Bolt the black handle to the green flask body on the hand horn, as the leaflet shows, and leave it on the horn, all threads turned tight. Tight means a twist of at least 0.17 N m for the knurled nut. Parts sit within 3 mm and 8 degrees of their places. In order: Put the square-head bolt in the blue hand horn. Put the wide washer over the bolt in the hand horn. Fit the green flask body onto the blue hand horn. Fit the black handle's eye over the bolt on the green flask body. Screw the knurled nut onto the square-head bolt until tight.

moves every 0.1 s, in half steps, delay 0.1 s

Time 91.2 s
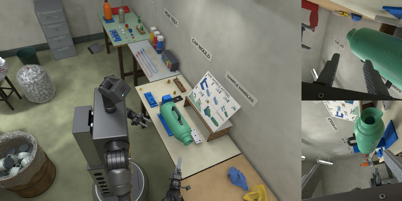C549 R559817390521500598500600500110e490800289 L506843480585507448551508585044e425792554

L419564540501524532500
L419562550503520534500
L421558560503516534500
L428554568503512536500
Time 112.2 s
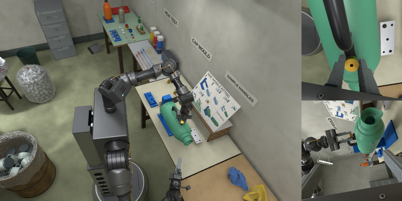C549 R559817390521500598500600500110e490800289 L572816469501600500599499488023e538715510

L498500498500616502500e500492494
L498500498500618502500
L498502498498618502500e500500500
L496502498498618502500e500508508
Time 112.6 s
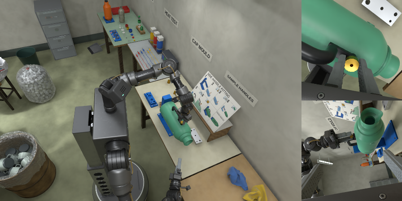C549 R559817390521500598500600500110e490800289 L572816469500600501557500418023e538712508

L496502498498618500500
L496502500500618500500e500504504
L496502500500618502500
L496502500500616502500e500504502
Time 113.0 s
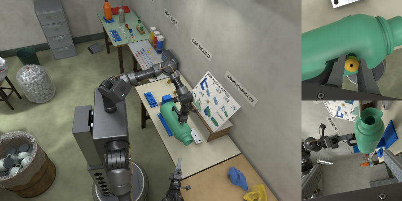C549 R559817390521500598500600500110e490800289 L572816469501600500476500403023e538712508

L498502500500616502500e500502500
L498502500500618502500e500508506
L498502500500618502500
L498502500500616500500e500502502
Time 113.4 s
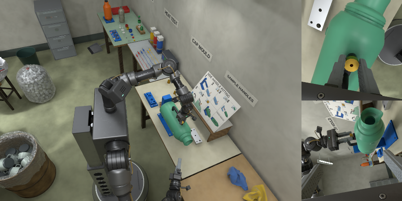C549 R559817390521500598500600500110e490800289 L572816469500600500411500454023e538713508

L498502502500616500500
L498502502500618502500e500504504
L498502502500620502500
L498502502500610500500
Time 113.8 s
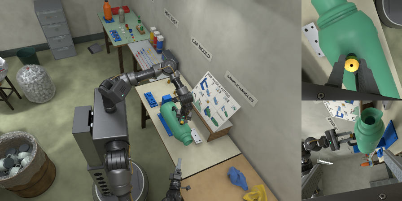C549 R559817390521500598500600500110e490800289 L572816469500600500406500535023e538712508

L498502500500596500500
L498502500500568502500
L500502500500534502500
hold
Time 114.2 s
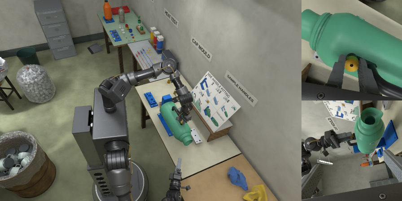C549 R559817390521500598500600500110e490800289 L571816469500600500442500582023e537709506

hold
L500502500500500500510
L500502500500500500509
hold
L500502500500498500500
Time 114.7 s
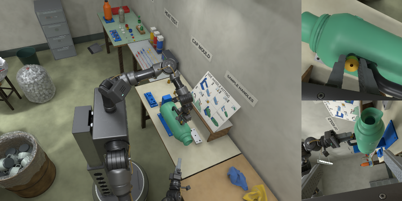C549 R559817390521500598500600500110e490800289 L571816469500600500444500583026e537709506

L500498500500492500500
L500490500500466500500
L498484502500434500500
L500486500500408500500
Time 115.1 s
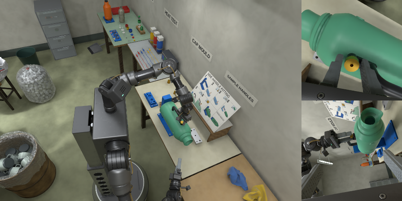C549 R559817390521500598500600500110e490800289 L571816469500600500436500577032e537710506

L500494502500392500500
L500500502500384500500
L500502500500382500500
L500500500502382500500
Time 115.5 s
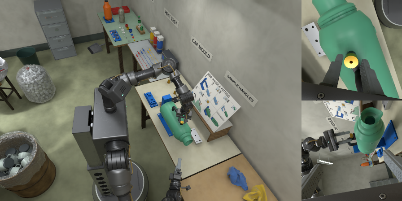C549 R559817390521500598500600500110e490800289 L571814469500600500401500514032e537713510

L500500500502382500500
L500500500500382500500e500520510
L500500500500384500500
L500500500500382500500
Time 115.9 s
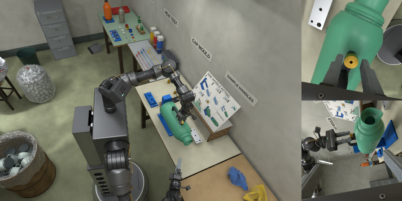C549 R559817390521500598500600500110e490800289 L571814469500600500424500435032e538719512

L500500500500382500500e500510504
L500500500500382500500e500500500
L498498498500384500500
L498500500502382500500e500500500
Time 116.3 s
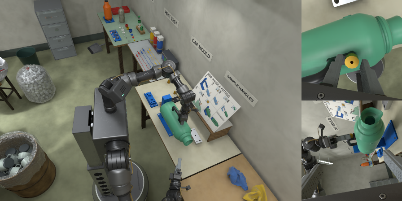C549 R559817390521500598500600500110e490800289 L572814469500600500498500400032e538721513

L500500500500382500500
L500500500500382500500e500496498
L500500500500384500500
L500500500500384500500e500494498
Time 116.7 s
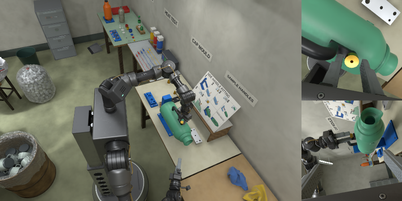C549 R559817390521500598500600500110e490800289 L571814469500600500574500433032e538722514

L500500500500382500500e500496498
L500500500500382500500e500496498
L498500500500382500500e500500500
L500500500500382500500e500498500
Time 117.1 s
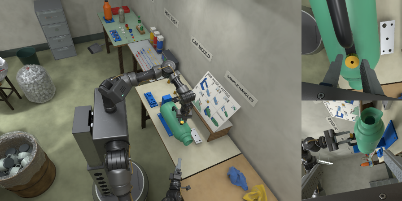C549 R559817390521500598500600500110e490800289 L571814469500600500600500510032e538721514

L500498502500382500500e500500500
L500500500500384500500e500506502
L500502500500384500500e500500500
L500508500500396500500
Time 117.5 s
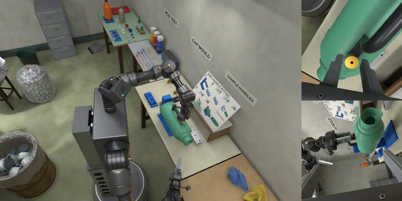C549 R559817390521500598500600500110e490800289 L571814469500600500559500581032e538722514

L500514500500416500500e502514500
L498512500500450500500
hold
L500500500
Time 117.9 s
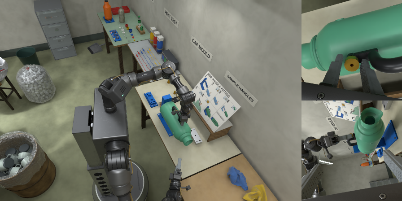C549 R559817390521500598500600500110e490800289 L571816469500600500503500600032e538724514

hold
hold
L500500500500500500480
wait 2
L498500500
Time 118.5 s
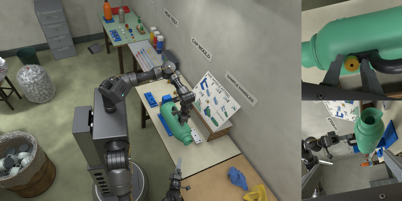C549 R559817390521500598500600500110e490800289 L572816469500600500502500600032e538724514

hold
hold
L498500500500518502500
L498500500500550502500
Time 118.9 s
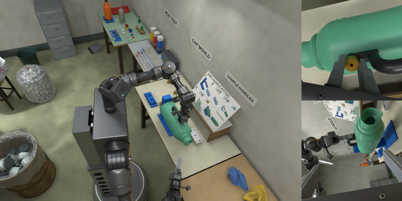C549 R559817390521500598500600500110e490800289 L572816469500600500503500600023e538724514

L498500500500580500500
L498500500500602500500e500478492
L498500500500614500500
L498500500500618502500e500472486
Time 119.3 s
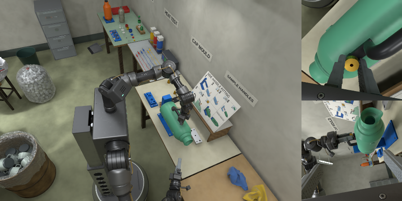C549 R559817390521500598500600500110e490800289 L571816469500600500559500581023e538721513

L500500500500618502500
L498500500500616500500
L498500500500618500500e500474484
L498500500500618500500
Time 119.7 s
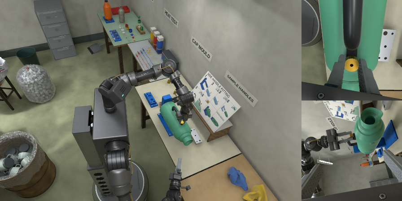C549 R559817390521500598500600500110e490800289 L572816469500600500600500509023e538716511

L498500500500616502500e500490494
L498500498500618500500e500500500
L498500498500618500500e500500500
L498500498500618500500e500500500
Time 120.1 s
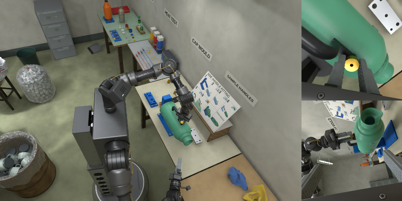C549 R559817390521500598500600500110e490800289 L572817469500600500573500432023e538713509

L498500500500618502500e500500500
L498500500500618502500e500504502
L498500500500618500500
L498500500500618500500e500502502
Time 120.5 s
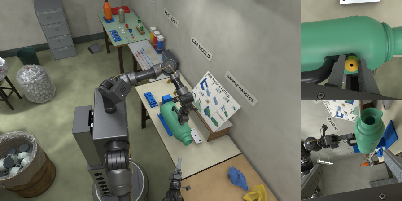C549 R559817390521500598500600500110e490800289 L572817469500600500497500400023e538713508

L498500500500616502500
L498500500500616502500e500502502
L498500500500616502500
L498500500498618500500e500508506
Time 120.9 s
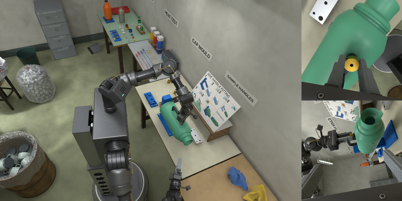C549 R559817390521500598500600500110e490800289 L572817469500600501423501436023e538713508

L498500500500618500500
L498502500500618502500e500506504
L498502500500618502500
L498502500500616502500
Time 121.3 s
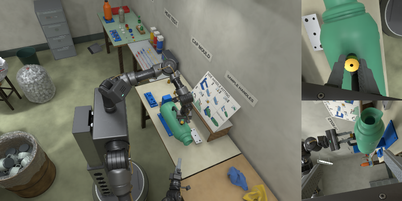C549 R559817390521500598500600500110e490800289 L572817469500600500401500515023e538713508

L498500500500610500500
L498500500500598500500
L498500500500570502500
L498500500500534502500
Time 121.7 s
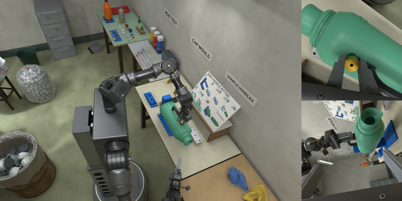C549 R559817390521500598500600500110e490800289 L572817469501600500437500578023e537709506

hold
hold
L498500500500500500510
L498500500500500500509
hold
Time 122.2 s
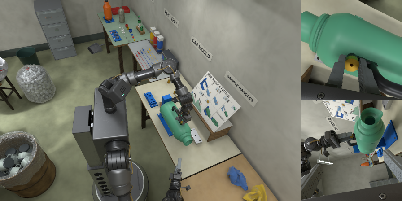C549 R559817390521500598500600500110e490800289 L572817469500600500444500583023e537709505

hold
L500498500500494500500
L500492500500466500500
L500486500500434500500
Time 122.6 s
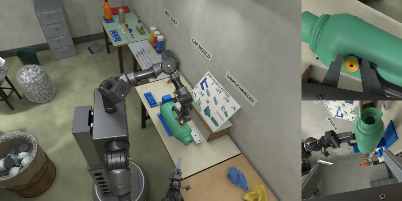C549 R559817390521500598500600500110e490800289 L571816469500600500441500581032e537709505

L500488500500408500500
L500494502500392500500
L500500502500384500500
L502500500500382500500
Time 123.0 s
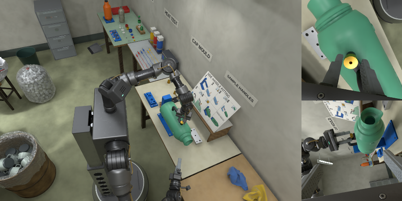C549 R559817390521500598500600500110e490800289 L571814469500600500403500525032e537711508

L500500500500384500500
L500500500500382500500
L498500500500384500500e500518510
L500500500500384500500
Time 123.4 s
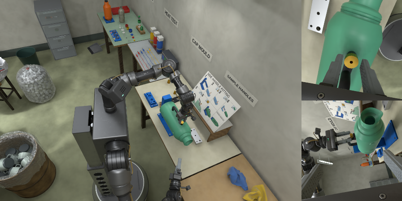C549 R559817390521500598500600500110e490800289 L571815469500600500417500444032e537717512

L500500500500382500500
L500500500500384500500
L500500500502384500500e500508504
L500500500502382500500e500498500
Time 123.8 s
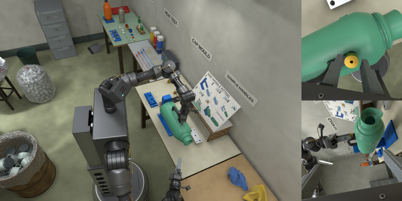C549 R559817390521500598500600500110e490800289 L571814469500600500486500401032e538722514

L500500498500382500500e500498500
L500500498500384500500e500500500
L500500500500382500500
L498500502500382500500e500498498
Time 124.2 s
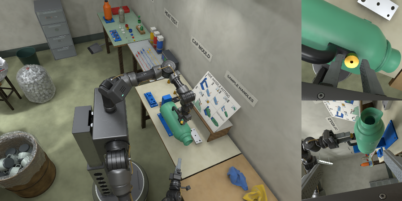C549 R559817390521500598500600500110e490800289 L571815469500600500565500424032e538722514

L498500502500382500500
L500498500500382500500e500494498
L500500498500384500500e500498500
L500500500500384500500e500492498
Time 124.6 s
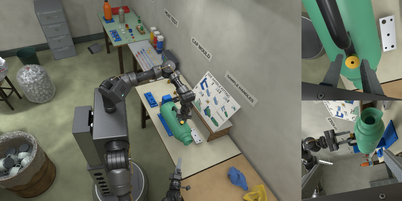C549 R559817390521500598500600500110e490800289 L571814469500600500600500499032e538722514

L500500500500384500500e500500500
L500498500500384500500e500500500
L500500500500382500500e500500500
L500502500500384500500
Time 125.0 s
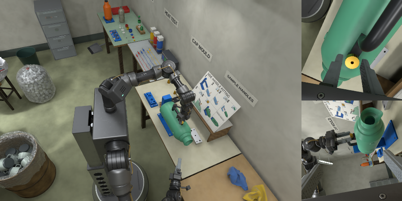C549 R559817390521500598500600500110e490800289 L571814469500600500568500573032e538722514

L500508500500396500500
L500516500500416500500
L500512502500450500500
hold
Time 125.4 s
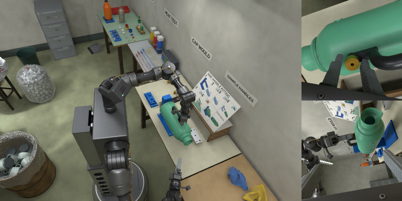C549 R559817390521500598500600500110e490800289 L571817469500600500507500600032e538726514

L500500500500496500500
hold
hold
L500500500500502500480
hold
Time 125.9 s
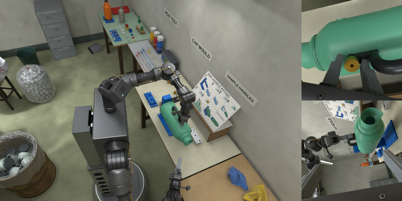C549 R559817390521500598500600500110e490800289 L571817469500600500503500600032e538727514

hold
hold
L500500500500516500500e500490498
L500500500500548500500
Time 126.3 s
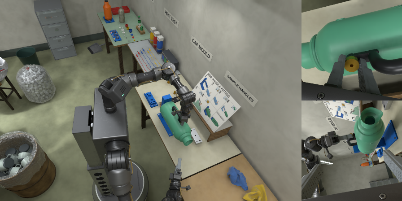C549 R559817390521500598500600500110e490800289 L571817469500600500503500600024e538727514

L500500500500580500500
L500500500500602500500
L500500500500614500500e500472490
L498500500500616500500
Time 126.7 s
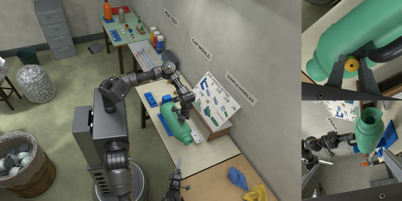C549 R559817390521500598500600500110e490800289 L571817469500600500551500586024e538724513

L498500500500616500500
L498500498500616500500
L498500498500618502500e500472484
L498500498500616502500
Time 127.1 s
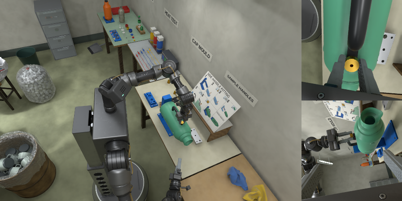C549 R559817390521500598500600500110e490800289 L572817469500600500598500519024e538718512

L498500498500618500500
L498500498500616500500
L498500498500616500500e500492494
L498500498500616502500e500504504
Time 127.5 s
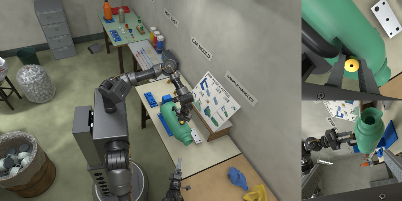C549 R559817390521500598500600500110e490800289 L572817469500600501573500431024e538713508

L498500500498616502500
L498500500498618502500e500502504
L498500500500616500500
L498500498500616500500e500502500
